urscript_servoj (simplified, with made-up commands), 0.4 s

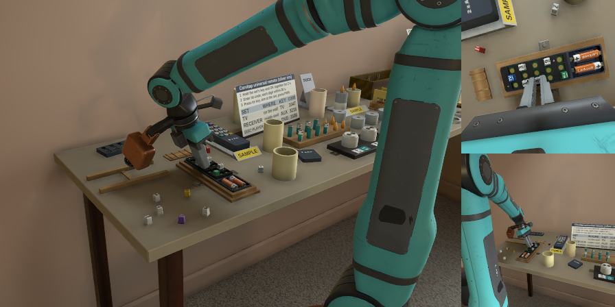R joints -38 -6 125 -22 70 -61, 470 221 42, 12 -35 -93, -95 -32 0, 10. Camera -440 479 470, 86 -31 -39, -33 -94 3
servoj([-0.6635, -0.1051, 2.1800, -0.3826, 1.2246, -1.0720])
rq_move(232)

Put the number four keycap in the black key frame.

servoj([-0.6635, -0.1035, 2.1813, -0.3829, 1.2231, -1.0714])
rq_move(197)
